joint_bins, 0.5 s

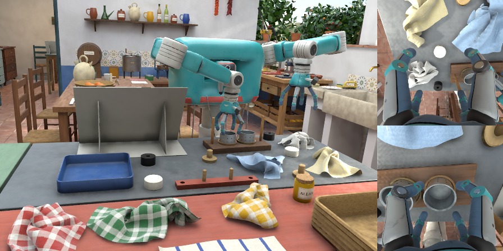R joints 90 31 -93 118 -97 71 65, 309 -52 83, -1 0 -100, -76 -64 0, 80, tips 0 -47 123, 47 0 123, 0 47 123, -48 0 123. L joints 94 54 -82 104 -79 84 18, 446 175 214, 0 1 -100, 65 -76 -1, 118, tips 0 66 124, 65 0 124, 0 -65 124, -65 0 124. Torso joints 474. Base. Camera 1489 -644 452, -91 32 -26, 32 95 4

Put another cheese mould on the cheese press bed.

145 165 143 131 163 138 92 162 128 124 128 133 128 128 128 134 128 123 128 128 119 125 125 129 118 121 130 182 128 121 128 120 128 128 128 136 128 136 128 128 128 128 128 128
